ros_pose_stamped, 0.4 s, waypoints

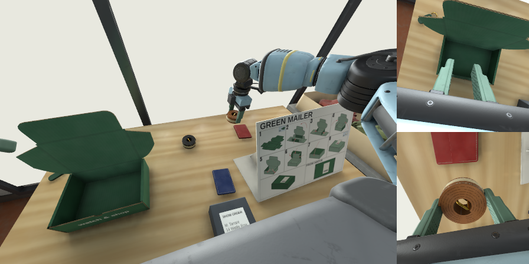R 616 -318 132, 1 0 -100, -100 0 -1, 67. L 415 287 344, 44 0 -90, 0 -100 0, 30. Base. Head -15 46. Camera 186 -22 527, 67 -19 -72, -27 -96 0
right_pose: {position: {x: 0.6160, y: -0.3178, z: 0.1318}, orientation: {x: -0.708, y: 0.706, z: -0.005, w: 0.003}}
right_gripper: {position: 0.0670}
left_pose: {position: {x: 0.4154, y: 0.2871, z: 0.3436}, orientation: {x: -0.974, y: 0.001, z: -0.225, w: 0.002}}
left_gripper: {position: 0.0300}
base: {forward: 0.0000, left: 0.0000, turn_left: 0.000}
head: {pan: -0.269, tilt: 0.799}

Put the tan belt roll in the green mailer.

right_pose: {position: {x: 0.6155, y: -0.3177, z: 0.1323}, orientation: {x: -0.708, y: 0.706, z: -0.005, w: 0.003}}
right_gripper: {position: 0.0611}
left_pose: {position: {x: 0.4147, y: 0.2869, z: 0.3436}, orientation: {x: -0.974, y: 0.001, z: -0.225, w: 0.002}}
base: {forward: -0.0129, left: 0.0698, turn_left: 0.000}
